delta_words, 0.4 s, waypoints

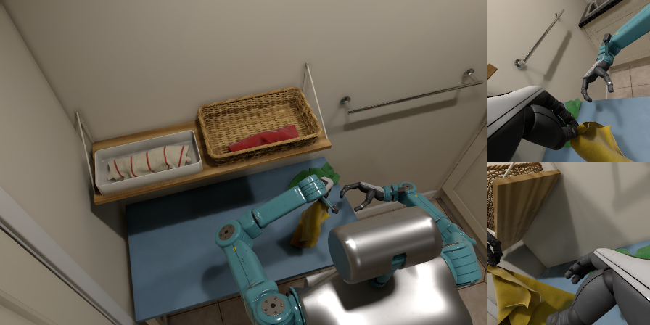R 374 1241 760, -82 14 -56, -57 0 82, 64, tips 15 8 125, 22 86 125, 4 86 125. L 237 1113 690, 1 100 0, -51 0 -86, 0, tips 15 -47 122, 21 -56 125, 3 -51 123. Base. Camera 1386, -3 79 61, 100 3 0

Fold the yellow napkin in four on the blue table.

R left 35 up 8 near 5 tipnear 2 ccw 9 tipleft 2 open 1t500500500i499500500m500500500 L right 0t504471483i498525487m502507496 B500500500
